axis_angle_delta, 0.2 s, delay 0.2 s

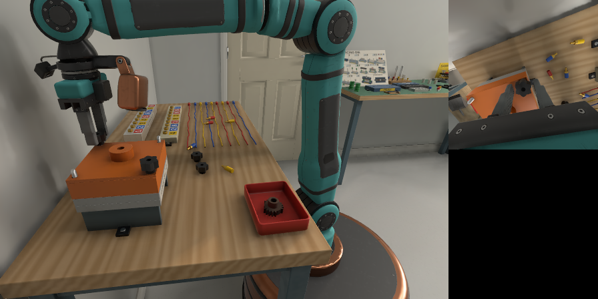R 618 296 145, 0 0 -100, 16 -99 0, 40. Camera 273 731 349, 14 -88 -45, -99 -15 -1

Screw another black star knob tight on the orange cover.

position: 0.0 0.0 0.1; rotation: 0.01 -0.02 1.00 4.2
